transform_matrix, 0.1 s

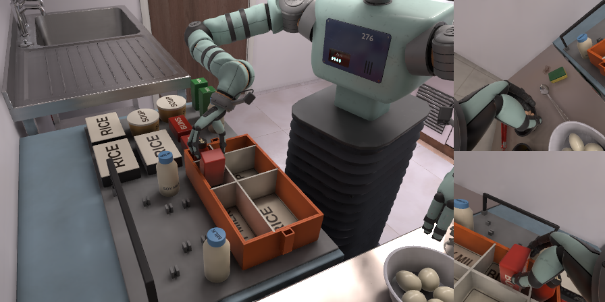R 512 -92 133, 15 38 -91, 94 -35 1, 48, tips 14 9 105, 19 70 105, 4 68 105. L 459 403 251, 0 0 -100, -100 -9 0, 19, tips 13 -23 105, 18 -55 105, 3 -56 105. Base. Camera 937 476 649, -52 -62 -59, -77 64 0
right matrix: 0.320 0.935 0.151 0.512 0.856 -0.353 0.376 -0.092 0.405 0.009 -0.914 0.133; gripper: 0.048; thumb: 0.014 0.009 0.105; index: 0.019 0.070 0.105; middle: 0.004 0.068 0.105
left matrix: 0.088 -0.996 0.003 0.459 -0.996 -0.088 -0.001 0.403 0.001 -0.002 -1.000 0.251; gripper: 0.019; thumb: 0.013 -0.023 0.105; index: 0.018 -0.055 0.105; middle: 0.003 -0.056 0.105
base: 0.000 0.000 0.000

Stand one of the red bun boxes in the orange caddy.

right matrix: 0.320 0.935 0.151 0.511 0.856 -0.353 0.377 -0.092 0.406 0.009 -0.914 0.121; gripper: 0.033; thumb: 0.017 0.043 0.096; index: 0.017 0.046 0.101; middle: 0.005 0.057 0.103
left matrix: 0.088 -0.996 0.002 0.459 -0.996 -0.088 -0.001 0.403 0.001 -0.002 -1.000 0.250; thumb: 0.013 -0.024 0.105
